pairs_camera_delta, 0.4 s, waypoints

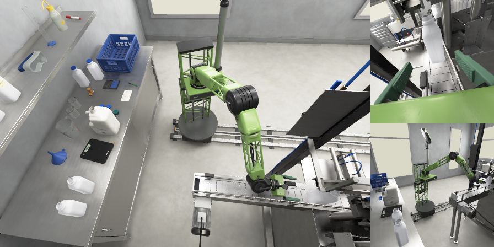R 623 371 1025, 97 21 13, -12 85 -51, 104. Camera 2177, -6 -52 -85

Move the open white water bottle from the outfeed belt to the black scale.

position x=+73 y=+22 z=+10 rotation rx=+0.0 ry=+0.1 rz=+0.0
